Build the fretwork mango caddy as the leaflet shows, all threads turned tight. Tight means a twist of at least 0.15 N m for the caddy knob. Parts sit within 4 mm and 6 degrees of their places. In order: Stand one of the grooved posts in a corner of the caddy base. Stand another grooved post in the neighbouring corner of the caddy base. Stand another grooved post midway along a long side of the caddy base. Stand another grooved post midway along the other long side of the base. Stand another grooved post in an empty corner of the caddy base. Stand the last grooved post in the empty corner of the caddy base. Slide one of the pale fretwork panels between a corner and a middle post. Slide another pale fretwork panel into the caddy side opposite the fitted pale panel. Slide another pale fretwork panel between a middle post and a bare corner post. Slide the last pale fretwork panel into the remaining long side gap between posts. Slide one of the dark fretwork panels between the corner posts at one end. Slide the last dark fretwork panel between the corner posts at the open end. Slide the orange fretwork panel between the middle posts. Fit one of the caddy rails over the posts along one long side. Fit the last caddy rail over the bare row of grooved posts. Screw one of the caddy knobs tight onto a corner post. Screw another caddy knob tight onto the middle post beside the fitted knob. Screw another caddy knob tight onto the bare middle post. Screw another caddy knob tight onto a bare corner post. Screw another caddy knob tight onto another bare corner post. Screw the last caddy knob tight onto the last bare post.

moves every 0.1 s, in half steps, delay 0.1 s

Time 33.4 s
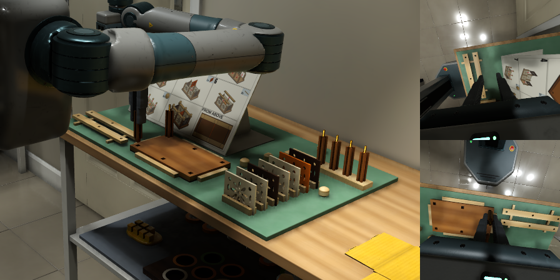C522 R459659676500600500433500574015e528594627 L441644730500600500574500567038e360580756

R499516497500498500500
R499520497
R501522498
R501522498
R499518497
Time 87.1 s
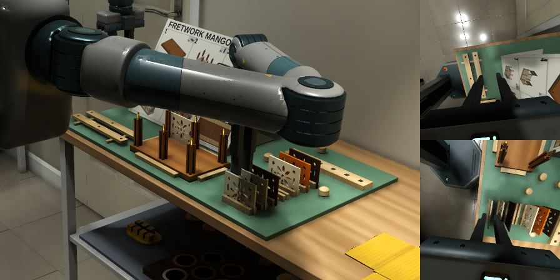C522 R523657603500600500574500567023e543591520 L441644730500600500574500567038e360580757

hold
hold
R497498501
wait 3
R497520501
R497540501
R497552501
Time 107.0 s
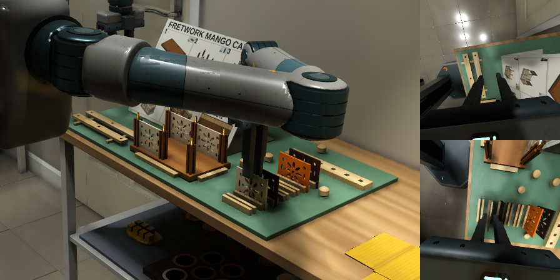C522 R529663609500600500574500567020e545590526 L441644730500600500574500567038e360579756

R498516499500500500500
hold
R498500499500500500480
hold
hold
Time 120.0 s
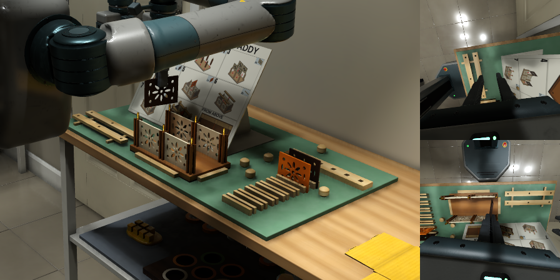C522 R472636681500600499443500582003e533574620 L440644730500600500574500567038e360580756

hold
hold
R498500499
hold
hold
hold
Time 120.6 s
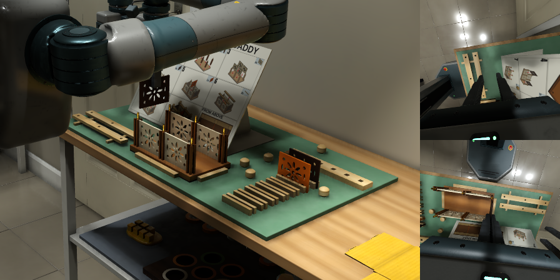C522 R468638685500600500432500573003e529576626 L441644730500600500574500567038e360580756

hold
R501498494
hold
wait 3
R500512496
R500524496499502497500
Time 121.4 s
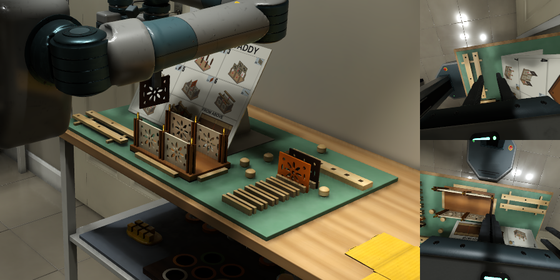C522 R468638684500600500432500573003e529576625 L441644730500600500574500567038e360580756

R500532496
R499534497
R499532497
R500536496
R500548496
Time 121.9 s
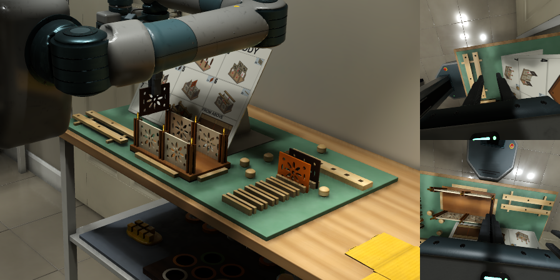C522 R468643684501600499433501574003e529579626 L441644730500600500574500567038e360580756

R499564497
R499576497
R501580498
R501570498
R499554497
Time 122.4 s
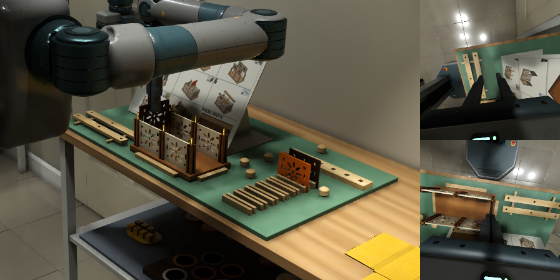C522 R468656684501600499433501574003e529587626 L441644730500600500574500567038e360580756

R499532497
hold
hold
hold
R500500496500500500517
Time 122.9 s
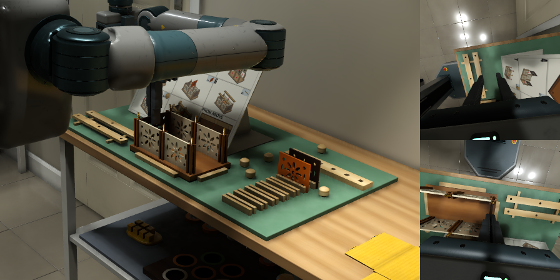C522 R468663684501600499433501574003e529592626 L441644730500600500574500567038e360580756

hold
hold
hold
R499494497
R499474497
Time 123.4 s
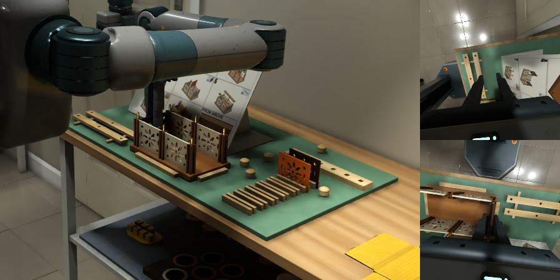C522 R468663684501600499433501574020e529592626 L441644730500600500574500567038e360580756

R502450496
R513420493
R529402484
R556400471
R583414458e545444427
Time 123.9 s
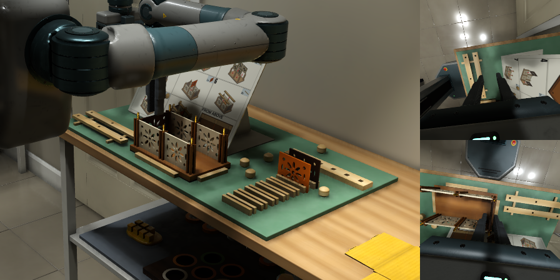C522 R470653683501600500433501574020e531586625 L441644730500600500574500567038e360580756

R607436448
R618456442500500500503
R625474439500502500500
R627488435500510500500
R628498436500530500500
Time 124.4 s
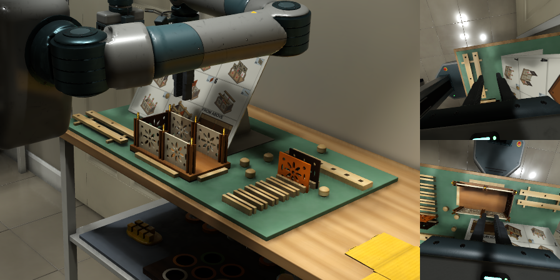C522 R489641674500600500433500574023e541578607 L441644730500600500574500567038e360580756

R628506436500552500500
R628512436500568500500
R628516436500578500500
R628522436501580498500e521510400
R628524436499582497500
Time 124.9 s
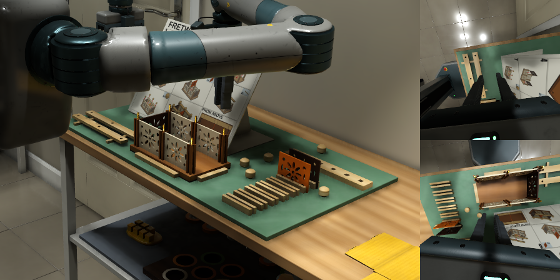C522 R514642662500600500460500592023e548581584 L441644730500600500574500567038e360580756

R627528438499580497500
R626530437500580500500
R625534439500580500500
R625536439501582498500
R619540441501582498500
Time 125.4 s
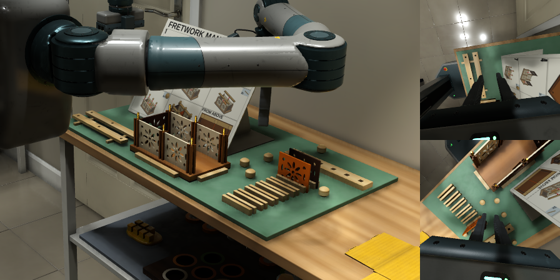C522 R539648650500600500514500599023e551584566 L441644730500600500574500567038e360580756

R610540445501582498500
R591538455501580498500
R568534466499576497500e500512479
R541524478499556497500
hold
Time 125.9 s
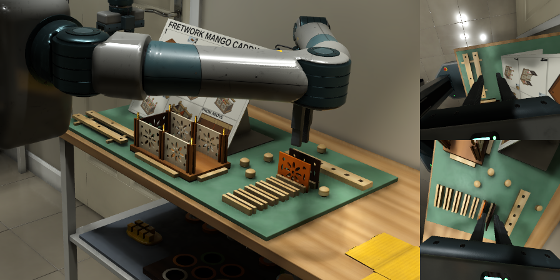C522 R560656640500600500564500577023e551588556 L441644730500600500574500567038e360580756

hold
hold
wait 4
R497498501
hold
hold
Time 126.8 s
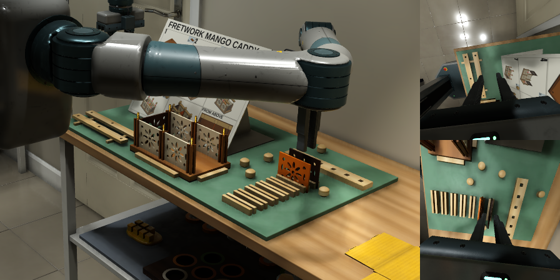C522 R563658639501600500574500567023e551588555 L441644730500600500574500567038e360580756

hold
R497520501501500503500
R497540501
R497552501
R498550499
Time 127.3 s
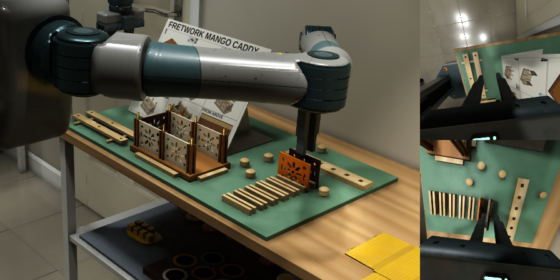C522 R562661640500600500574500567023e551589555 L441644730500600500574500567038e360580756

R496534498
hold
hold
R498500499500500500477
hold
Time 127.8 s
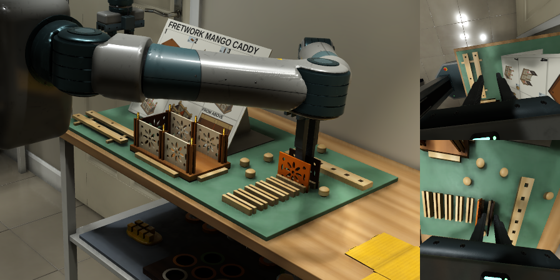C522 R562667640500600500574500567018e551592555 L441644730500600500574500567038e360580756

hold
hold
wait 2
R498474499
R496448498500496500500
R491412500500478500500
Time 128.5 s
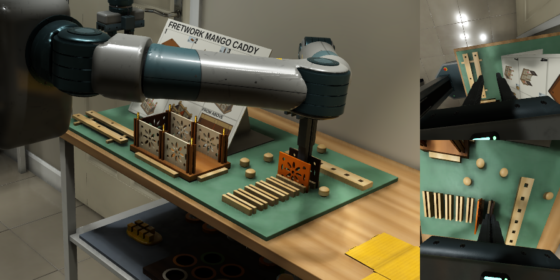C522 R562664640500600500574500568003e551591555 L441644730500600500574500567038e360580756

R479388500500458500500
R461374502500440500500
R442374503500432500500e499442506
R420384506500428500500e498442512
R401394507500428500500
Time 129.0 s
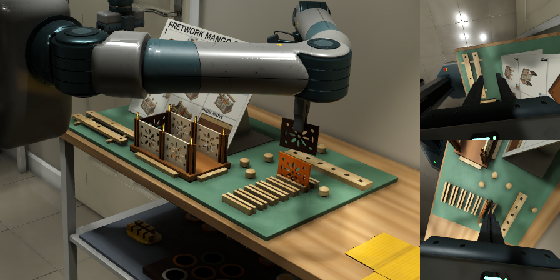C522 R556644640500600500549500587003e551584555 L441644730500600500574500567038e360580756

R387410508499428502500
R375424509499428502500
R368442510499428502500
R361458511499428502500
R358478511499428502500
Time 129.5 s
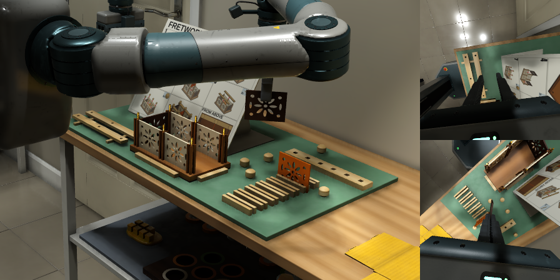C522 R534628643500600500502500600003e550575559 L441644730500600500574500567038e360580756

R357498510499428502500
R368524510500428500500e497506566
R383548508500428500500
R416560505501428503500
R447560502501432503500
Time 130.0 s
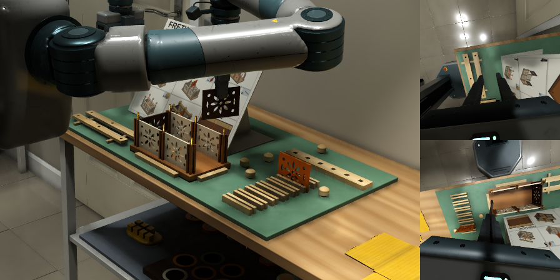C522 R507632646501600500450500587003e550575573 L441644730500600500574500567038e360580756

R473544499501450503500
R489524499
hold
hold
hold
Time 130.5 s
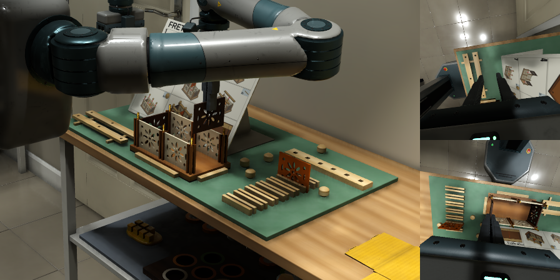C522 R504638646499600500433499574003e550579575 L441644730500600500574500567038e360580756

hold
hold
R499498497
hold
R500498496
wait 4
R498512499
R497524496499498497500
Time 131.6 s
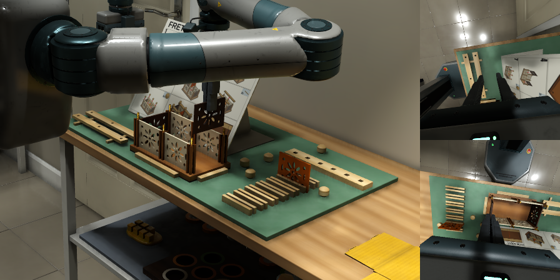C522 R504638645499600500433500574003e550579575 L441644730500600500574500567038e360580756

R497532496
R497534496
R498534499
R498536499
R498550499e503530499
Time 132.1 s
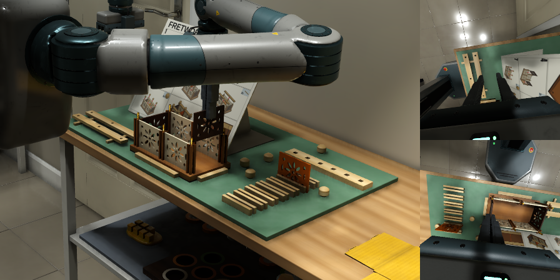C522 R504643645501600500432501573003e550583575 L441644730500600500574500567038e360580756

R499564497e501534498
R499576497
R501578498
R501568498
R499554497
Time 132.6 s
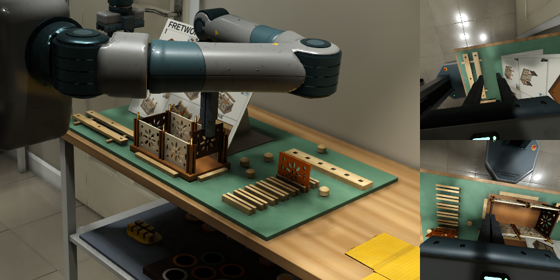C522 R504656645500600499432501573003e550590575 L441644730500600500574500567038e360580756

R499534497
hold
hold
hold
R498502499500500500517
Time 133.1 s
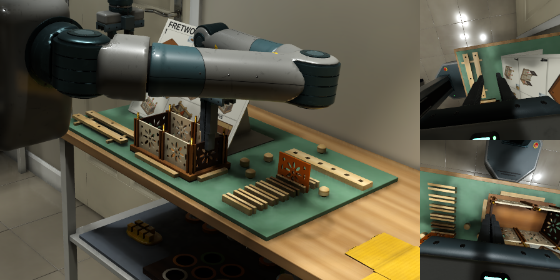C522 R504663645500600499432501573003e550594575 L441644730500600500574500567038e360580756

hold
hold
hold
R499492497
R499474497
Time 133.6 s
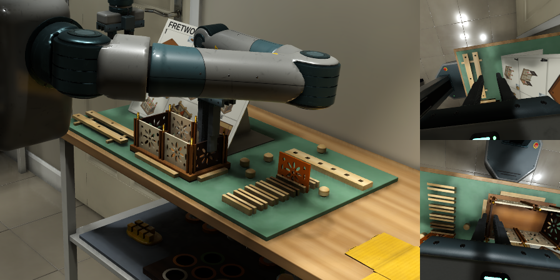C522 R504663645500600499432501573020e550594575 L441644730500600500574500567038e360580756

R499452497500502500500
R501430498500510500500
R506420497500522500500
R530426491500544500500
R558440485500564500503
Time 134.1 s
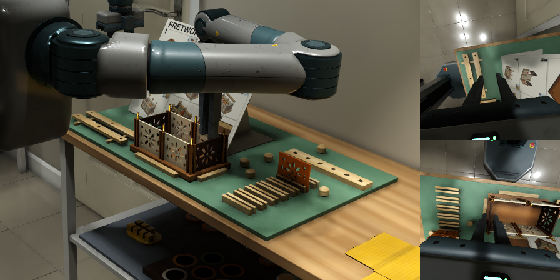C522 R505651645500600500440501580020e550588574 L441644730500600500574500567038e360580756

R589462477500580500500e506474433
R614482472500588500500
R628500468501590498500
R633512466501592498500
R633520466501592498500
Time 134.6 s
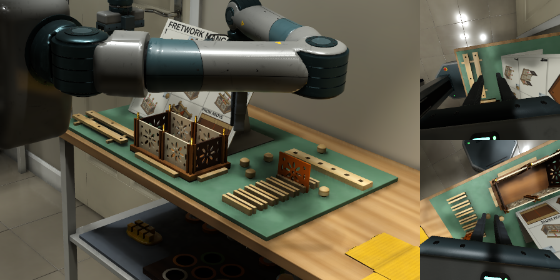C522 R523647641500600499486501599023e551585563 L441644730500600500574500567038e360580756

R632526468501592498500
R627534469501590498500
R619538472501590498500
R596538476501590498500e498514478
R571534481501586498500
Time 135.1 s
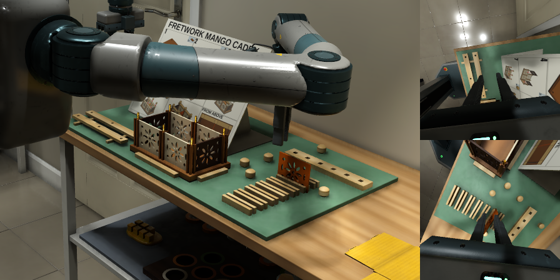C522 R548653635500600500547500588023e551588551 L441644730500600500574500567038e360580756

R542524488501564498500
hold
R505504498
hold
hold
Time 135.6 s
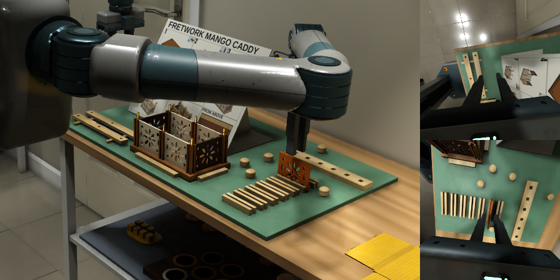C522 R556658633500600500574500568023e550590548 L441644730500600500574500567038e360580756

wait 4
R497498501
hold
hold
R498518499497500501500
R498538499
R498552499
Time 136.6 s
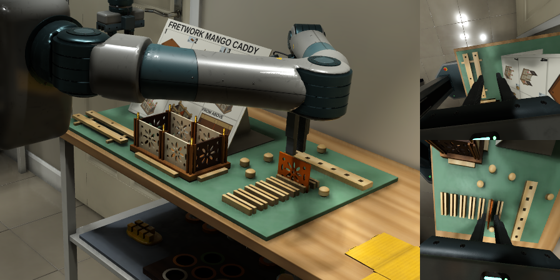C522 R556658634500600500574500568023e550590548 L441644730500600500574500567038e360580756

R498550499
R498534499
R498518499
hold
R498500499500502500477
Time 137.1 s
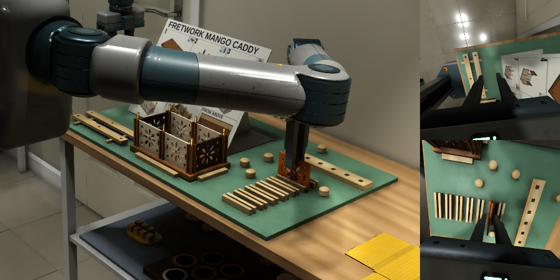C522 R556666634500600499574501568023e550594549 L441644730500600500574500567038e360580756

R498498499
hold
hold
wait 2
R498474499
R498448499500498500500
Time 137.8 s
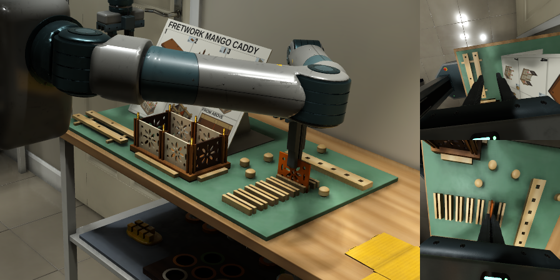C522 R556667634500600499574501567003e550594549 L441644730500600500574500567038e360580756

R495416502500490500500
R486396504500478500500
R463388514500462500500e502450522
R437392526500448500500e503450533
R411408537500438500500e503452551
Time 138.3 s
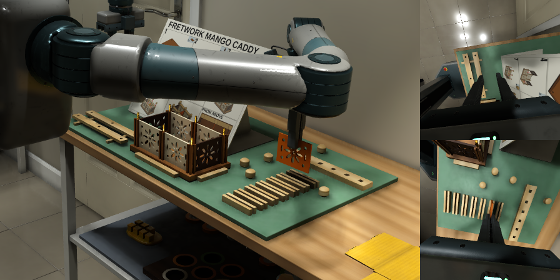C522 R554652635500600499567501574003e551588550 L441644730500600500574500567038e360580756

R394422543500434500500
R381438550499432502500
R375448552499432502500
R373460553499432502500
R370466554499432502500
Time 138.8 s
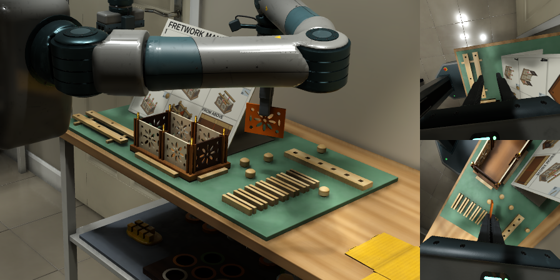C522 R534637643500600499530501595003e551580561 L441644730500600500574500567038e360580756

R369472555501432503500
R367478555501432503500e484486607
R367488555501432503500e479490613
R367494555502432501500e473490617
R373506553502432501500
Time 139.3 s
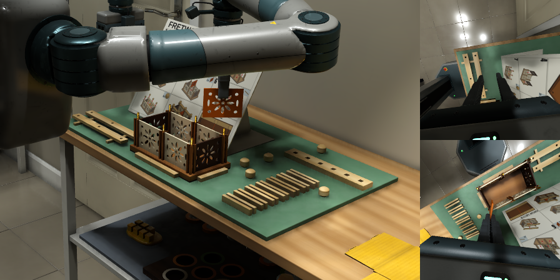C522 R509632655500600499484501599003e549576581 L441644730500600500574500567038e360580756

R382516549502432501500
R405528538499432502500
R432534525499436502500
R462528512500452500500
R482514504502472501500
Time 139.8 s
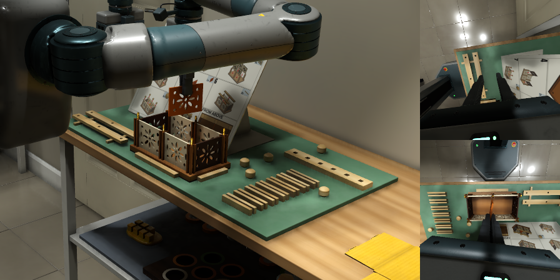C522 R488636664500600499442501581003e543578601 L440644730500600500574500567038e360580756

hold
hold
hold
hold
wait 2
R502500496
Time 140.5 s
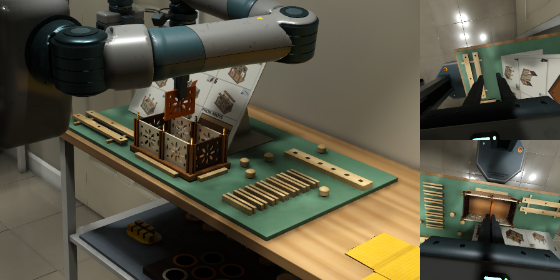C522 R486638665500600499432500573003e542580603 L441644730500600500574500567038e360580756

R503500495
hold
hold
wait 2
R499510497
R499522497501502498500
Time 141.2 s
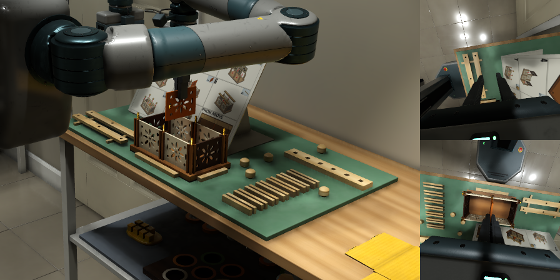C522 R486638665500600499432500573003e543580603 L441644730500600500574500567038e360580756

R500532496
R499534497
R499534497502500501500
R499536497
R499550497
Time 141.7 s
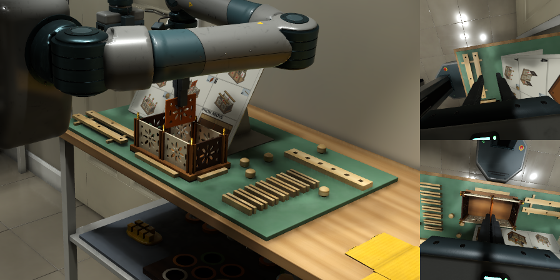C522 R486643665500600500433501574003e543584603 L441644730500600500574500567038e360580756

R499564497
R499576497e498548499
R499578497e499546497
R499570497
R500554496
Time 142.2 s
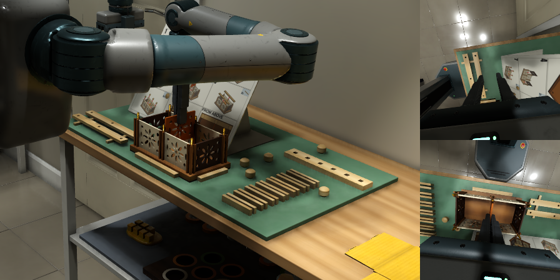C522 R486656665500600500433500574003e543591602 L441644730500600500574500567038e360579756

R499532497
hold
R499506497
hold
hold
